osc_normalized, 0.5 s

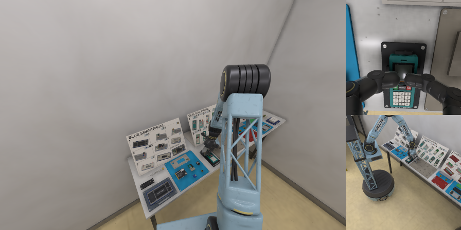R 576 -194 850, 0 0 -100, 36 -93 0, 6, tips 0 -18 157, 30 122 159, 0 12 158, -30 122 159. Base. Camera 27 189 1635, 82 -13 -56, -16 -99 0

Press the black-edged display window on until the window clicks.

[0.001, 0.005, -0.056, 0.000, 0.000, 0.000, 0.87, 0.000, 0.000, 0.000, 0.000, 0.000, 0.000, 0.000, 0.016, 0.007, 0.000, 0.005, -0.008, 0.000, 0.000, 0.000]
